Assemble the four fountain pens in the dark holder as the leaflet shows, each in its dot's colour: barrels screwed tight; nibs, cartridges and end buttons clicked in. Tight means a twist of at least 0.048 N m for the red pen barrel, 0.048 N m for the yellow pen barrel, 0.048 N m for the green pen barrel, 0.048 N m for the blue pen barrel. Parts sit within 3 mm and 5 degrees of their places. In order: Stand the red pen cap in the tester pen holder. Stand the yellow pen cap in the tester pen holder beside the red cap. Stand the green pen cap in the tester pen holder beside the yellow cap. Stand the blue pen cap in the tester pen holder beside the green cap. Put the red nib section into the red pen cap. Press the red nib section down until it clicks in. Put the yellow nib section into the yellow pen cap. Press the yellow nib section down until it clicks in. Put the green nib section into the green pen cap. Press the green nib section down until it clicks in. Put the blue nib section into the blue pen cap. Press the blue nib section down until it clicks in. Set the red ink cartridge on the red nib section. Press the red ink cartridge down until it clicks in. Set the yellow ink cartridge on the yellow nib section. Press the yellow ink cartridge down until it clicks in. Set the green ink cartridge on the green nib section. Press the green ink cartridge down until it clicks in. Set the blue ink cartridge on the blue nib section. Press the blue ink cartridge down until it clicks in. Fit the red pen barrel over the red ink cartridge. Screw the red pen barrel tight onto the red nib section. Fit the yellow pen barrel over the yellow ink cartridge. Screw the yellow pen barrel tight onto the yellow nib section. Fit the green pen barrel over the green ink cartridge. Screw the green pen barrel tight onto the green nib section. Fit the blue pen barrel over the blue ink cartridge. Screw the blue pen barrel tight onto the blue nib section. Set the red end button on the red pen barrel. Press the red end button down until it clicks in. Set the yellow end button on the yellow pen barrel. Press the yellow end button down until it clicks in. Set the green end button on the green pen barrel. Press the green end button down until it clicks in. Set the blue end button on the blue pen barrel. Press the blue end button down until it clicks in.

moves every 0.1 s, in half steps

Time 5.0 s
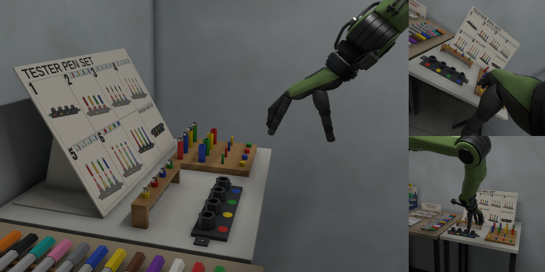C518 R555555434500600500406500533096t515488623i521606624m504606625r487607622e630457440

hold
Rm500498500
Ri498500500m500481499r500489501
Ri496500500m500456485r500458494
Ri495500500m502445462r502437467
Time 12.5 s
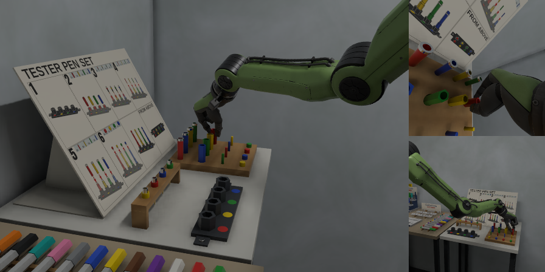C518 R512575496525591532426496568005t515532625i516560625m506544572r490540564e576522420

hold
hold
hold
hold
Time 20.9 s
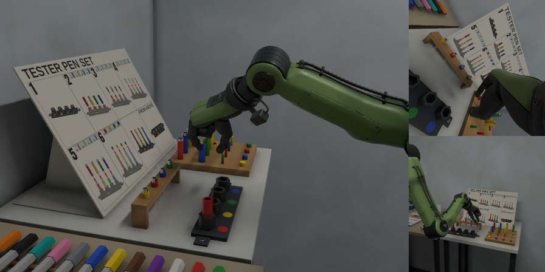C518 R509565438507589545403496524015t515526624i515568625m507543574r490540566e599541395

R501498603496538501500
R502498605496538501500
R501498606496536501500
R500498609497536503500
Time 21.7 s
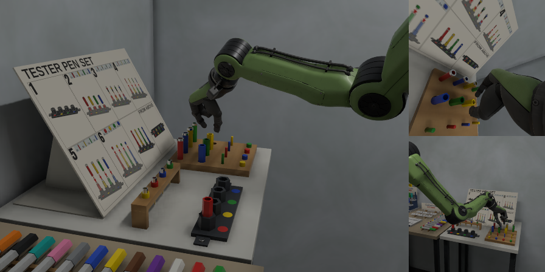C518 R509566480523592530426497567015t515526624i515568625m507543574r490540566e583528415

R504520551500510503500
R502530523499502501500
R501536507499498501500
R501536499499496501500
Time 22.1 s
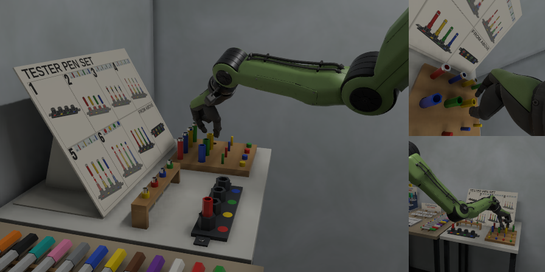C518 R509573485523593529427496569015t515526624i515568625m507543574r490540566e579526417

R501528499501496501500
R501514499
R500504500500498500500
R500500500
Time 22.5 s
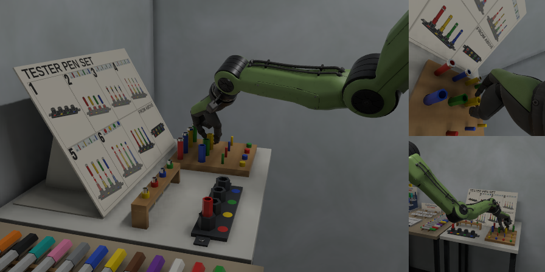C518 R509575485522593530426496567015t515526624i515568625m507543574r490540566e580527416

hold
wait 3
R499500499t500505500i500496500
hold
Rt500505500i500496500
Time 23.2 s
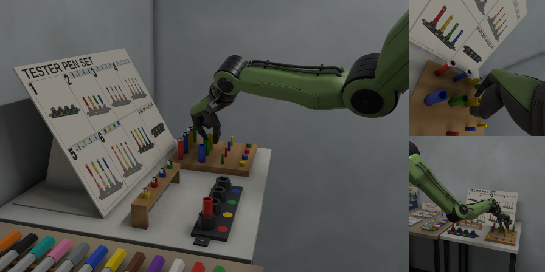C518 R509576484522593530426496567010t515529624i515565625m507543574r490540566e580527416

R500498497t500504500i500496500
Rt500504500i500496500
Rt500504500i500495500
R500500500t500502500i500499500
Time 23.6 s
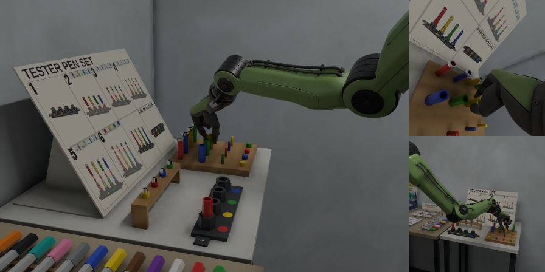C518 R509575484522593529426496567004t515533625i515562626m507543574r490540566e580527416

R500500500499502501500t500502499i500497499m500501499r500500499
R500500503494512505500m500500498r500501498
R501500504491524511500t500504499i501495499m500500497
R501498504487532515500r500500498
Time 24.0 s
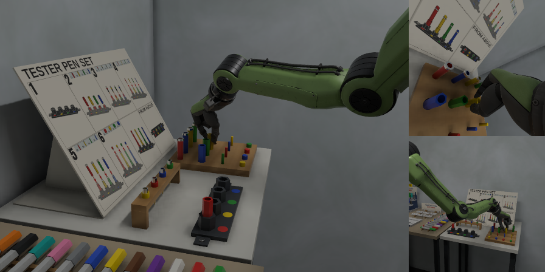C518 R509575484520595524432496573004t515533624i515561625m507543572r490541564e579526416

R503498503488534517500
R503498503488534517500
R503500503489534518500
R503500503491534519500
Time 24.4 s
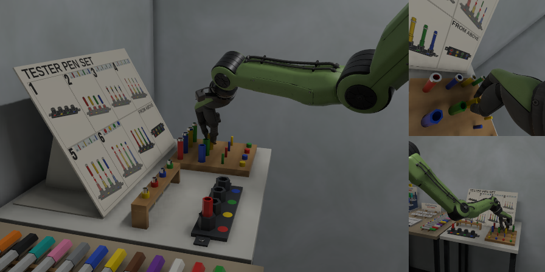C518 R509575485513598512452496588004t515533625i516561626m507543571r490540563e577525417

R503500503491534519500
R504500502491532519500
R504498502494532520500
R504498502495530521500
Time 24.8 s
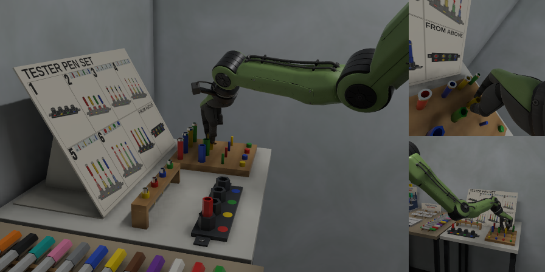C518 R510575485501600505474496597004t515533625i516561626m507543571r490540563e578525417

R504500499496528523500
R504502499498526521500
R504500499498524521500
R503500500499520520500t502504499i500497499m500500499r500501499
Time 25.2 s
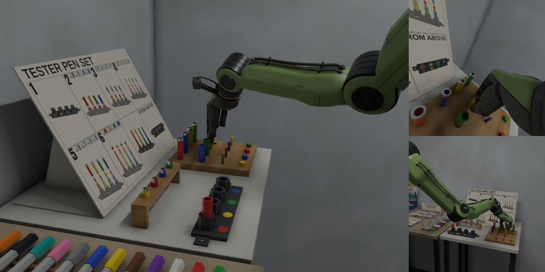C518 R510575485486599504494496600004t515533625i516561626m507543571r490540563e581526417

R503500500499516517500
R501500499500510511500
R501500499
hold
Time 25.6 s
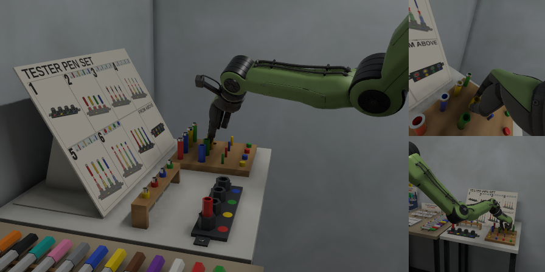C518 R510575485478597505502496600004t516533625i515561626m507543570r490541562e583527417

R500498500500500500500
Rt500506499i501495499
R500488500500502500500t500510497i501491497m500500498r500500498
R499476499500504500500m500500497r500500497
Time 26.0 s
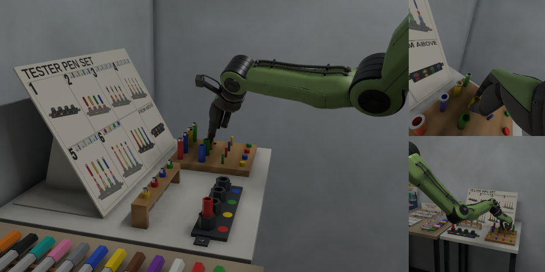C518 R510575485478597505503496600003t516534625i515561626m507544570r490541562e583527417

R499458499500506500500m500500497
R499448493500508500500m500500497r500501497
R501440475499506499500m500500497
R500440450500502497500
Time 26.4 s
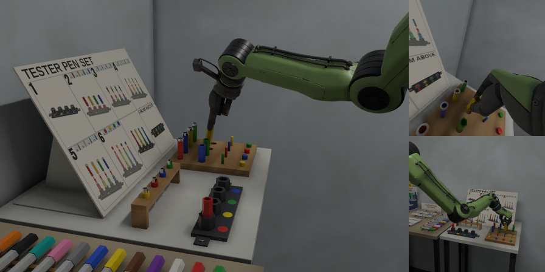C518 R510565483478597506508496600003t516534624i515561625m507544566r490542558e584526419

R501458422500492497500m500501498r500501498
R501478401500482497500
R500494388500474497500
R500498385500468497500
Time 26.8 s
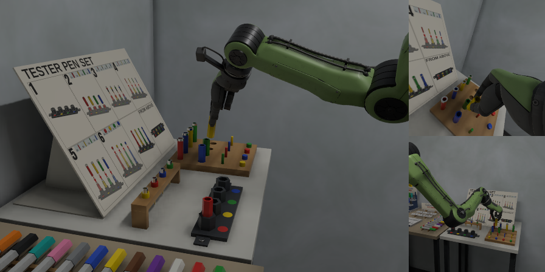C518 R510559464479598504497495600003t516534624i515561625m507545564r490543556e591530414

R500502385500464497500
R498504387500462497500
R498504390500462497500
R497502394500462497500
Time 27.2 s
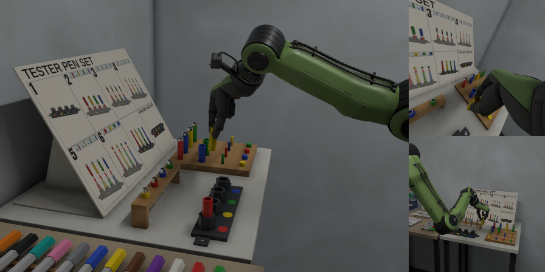C518 R511559442481598499472495596003t516534624i515561625m507545564r490543556e597536405

R496502397500462497500
R498502398500462497500
R499502400500462497500
R499502402501462499500
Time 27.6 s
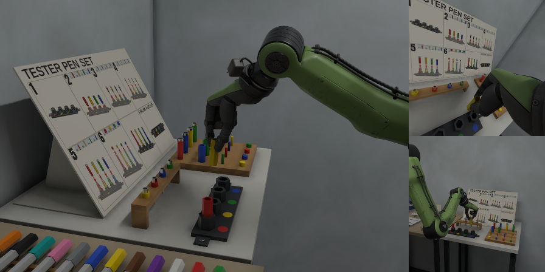C518 R511559422483598495447496585003t516534624i515561625m507545564r490543556e600542394

R499510408501464499500
R499518419501468499500
R498528445499476499500
R498534469500486500500
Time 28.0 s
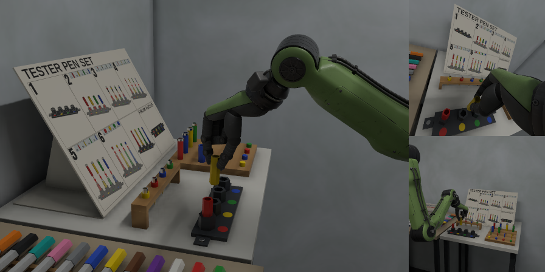C518 R511562406486599492429495570003t516534624i515561625m507545564r490543556e602546381

R499526487500494500500
hold
hold
hold
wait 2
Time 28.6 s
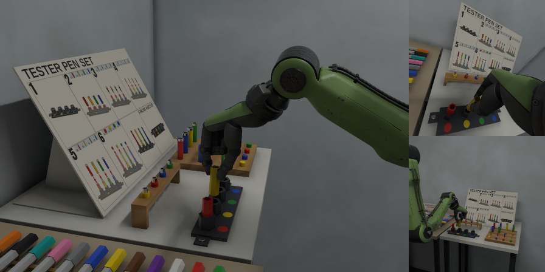C518 R511565404486599491427496568003t516534624i515561625m507545564r490543556e604546378

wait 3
R500502500
R501506501
R501512501
R500514500
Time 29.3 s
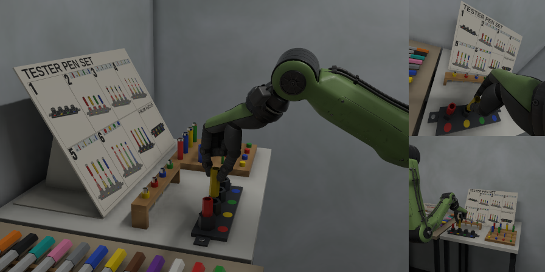C518 R511566405486599491427496568003t516534624i515561625m507545564r490543556e604546378

R500516500500498500500
R500516500
R499518499
R497520497500498500500
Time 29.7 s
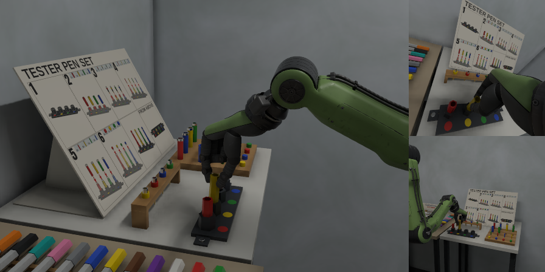C518 R511569405486599491427496568003t516534624i515561625m507545564r490543556e605546377

R499522499
R499522499500498500500
R500516500
R500512500
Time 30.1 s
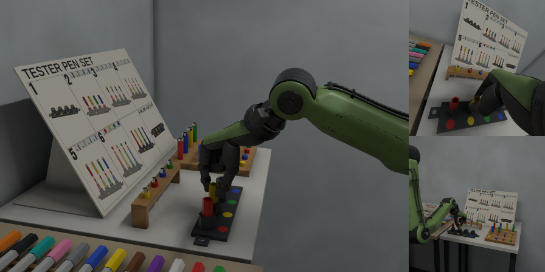C518 R511574404486599491426496567003t515534624i515561625m507545564r490543556e606546376

hold
hold
hold
Rt500504499i501495499m500500499
R499498499t501500500i500499500m500499500
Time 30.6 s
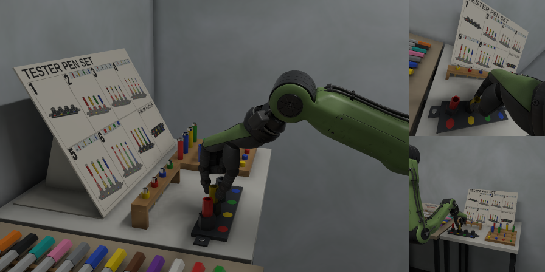C518 R511574405486599491426496567004t515534624i515561626m507545563r490543556e606546376

R499496499t500499500i500502500m500500501
R500492500t500497500i500503500m500500501
R500478500503498497500t500496500i500504500
R499462501504496496500t500494500i500505500m500500502r500499502
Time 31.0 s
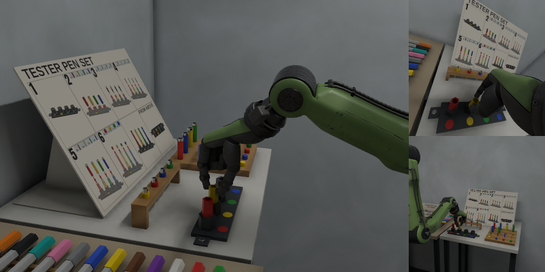C518 R511571405487599492425496566010t516530625i515565626m507545564r490543556e605546377

R498460510506496495500m500499505r500498506
R498468524506500495500m499500504r500497507
R495478551507506493500m499500506r500498506
R493486575510512490500m500500502r500500504
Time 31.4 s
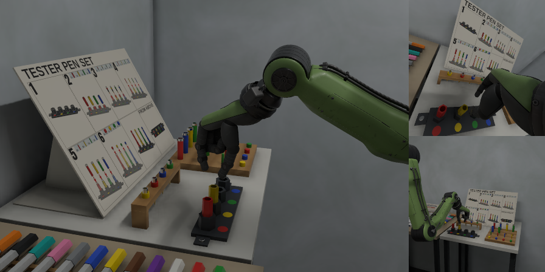C518 R510565412491600497426495567014t516526624i516568626m506544571r490540564e601545382

R493494595512514489500m500500502r500500503
R492496603513514488500m500500502
R493498607515514486500
R493498610513514485500m500500502
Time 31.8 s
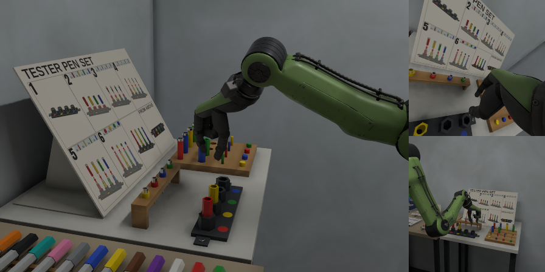C518 R509565433501600506433496574014t515526624i516568626m506544573r490540566e596541396

R493500610512510486500m500500502
R492498612513508488500
R493500610513504488500
R493500607512502486500
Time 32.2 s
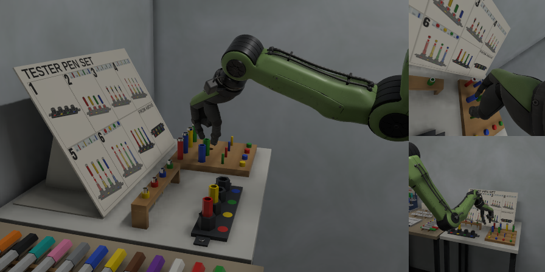C518 R508565455511598514436496577014t515526624i516568626m506544574r490540566e588535407

R495504600512498486500
R496508589512496489500
R498516565509492492500
R499522542507490493500
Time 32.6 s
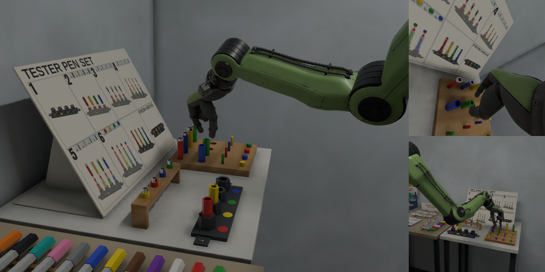C518 R507568472518596521433496574014t515526624i516568626m506544574r490540566e582530413

R501530518506486495500
R501534504504486496500
R501534499503488497500
R501526499
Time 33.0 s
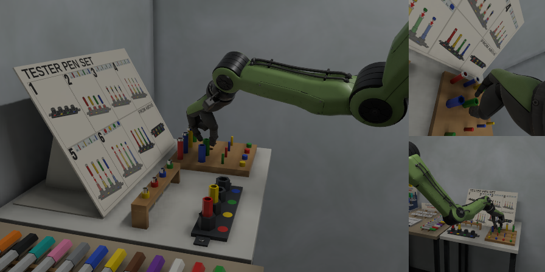C518 R507574473519595525427496568014t515526624i516568626m506544574r490540566e582530412

R501514499
hold
R500500500
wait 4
Rt500505500i500494500
R499500499
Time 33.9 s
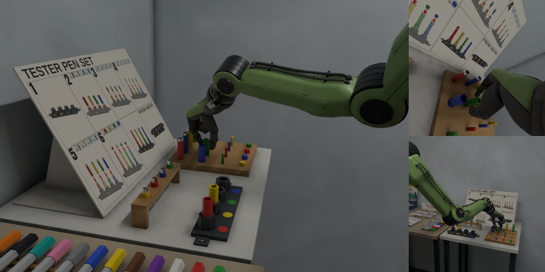C518 R507575473518595525427496568013t516527625i516567626m506544574r490540566e582530412

Rt500505500i500494500
Rt499505500i500494500
Rt499504500i500494500
Rt500501500i500498500
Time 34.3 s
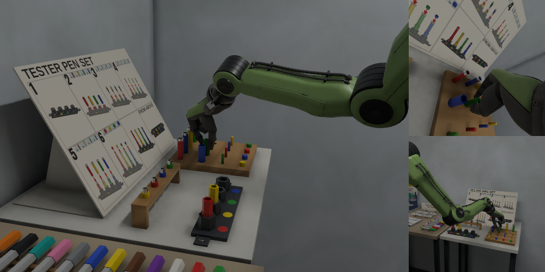C518 R507575473518595525426496568005t515532625i515561626m506544574r490540566e582530412

Rt501503499i501496499m500500499r500500499
Ri501496498m500500498r500501498
Rm500500497
Rt500503499i500497499r500500498
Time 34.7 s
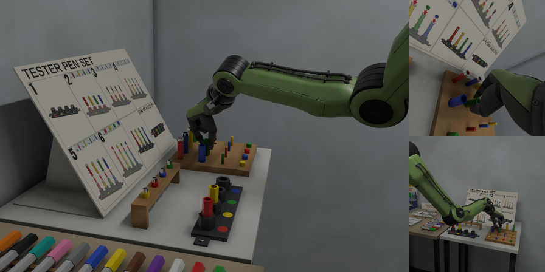C518 R507575473518595525427496568005t515532625i516560626m506544572r490541564e582530412

hold
hold
hold
hold
R500500500498506504500
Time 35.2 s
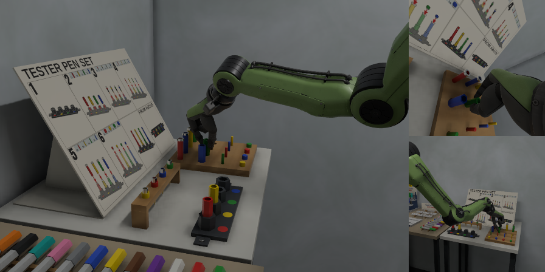C518 R507575473518595525426496568005t515532625i516560626m506544571r490540563e582530412

R501498501494518508500
R503498503490526512500
R501498504488530514500
R500500503488532517500
